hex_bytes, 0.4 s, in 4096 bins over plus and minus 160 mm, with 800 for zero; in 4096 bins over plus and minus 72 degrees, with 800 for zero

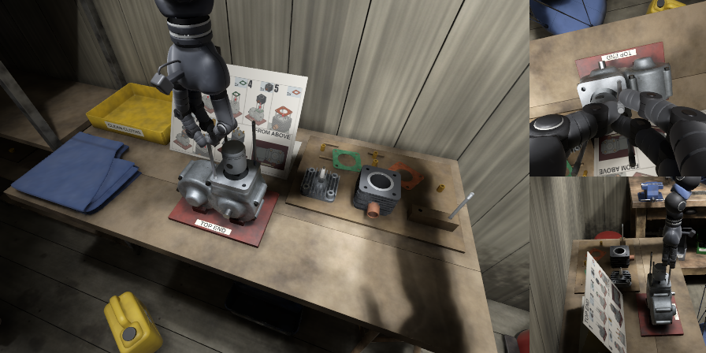R -107 323 406, 0 100 0, -82 0 57, 0, tips 0 -8 175, 15 11 178, -15 2 175. Base. Camera 606, 0 74 68, 100 0 0

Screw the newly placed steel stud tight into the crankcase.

80C7D58068007FFB0CFFF80072C8508008DA84B800893833800800800
